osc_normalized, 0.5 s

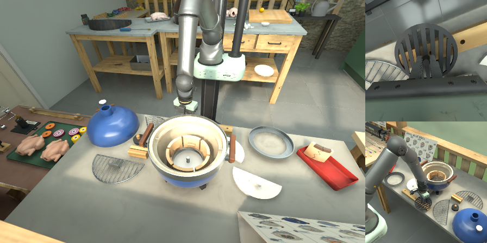R 480 -62 52, 0 0 -100, 27 96 0, 15. Base. Camera 1109 106 644, -70 -21 -68, -25 97 -4

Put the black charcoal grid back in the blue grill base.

[-0.002, 0.001, 0.438, 0.000, 0.000, 0.000, 1.00, 0.000, 0.000, 0.000]
